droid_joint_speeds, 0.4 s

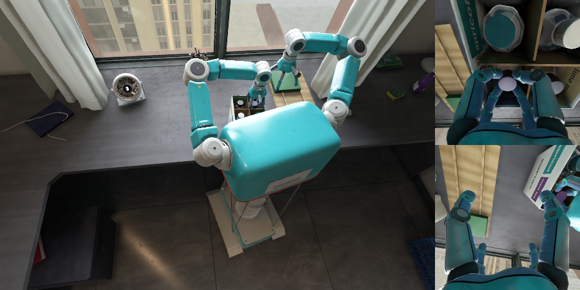R joints 95 66 -56 123 116 -102 37, 340 -202 1077, 0 -1 -100, 70 72 -1, 126, tips 0 -71 123, 71 0 123, 0 71 123, -71 0 123. L joints 111 20 -79 101 -74 79 -140, 311 -64 978, 1 -2 -100, -46 89 -2, 26, tips 0 20 123, 20 0 123, 0 -20 123, -20 0 123. Torso joints 394. Base. Camera -351 424 1930, 46 -21 -87, -35 -94 4

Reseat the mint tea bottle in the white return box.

[0.00, 0.00, 0.00, 0.00, 0.00, 0.00, 0.00, 0.00, 0.000, 0.000, 0.000, 0.000, 0.000, 0.000, 0.000, 0.000, 0.000, 0.000, 0.000, 0.000, -0.01, 0.00, 0.00, -0.01, -0.01, 0.00, -0.01, 0.74, 0.000, 0.019, 0.004, 0.027, 0.000, 0.007, 0.000, -0.026, 0.008, -0.027, 0.000, 0.008, 0.000, 0.000, 0.000, 0.000]
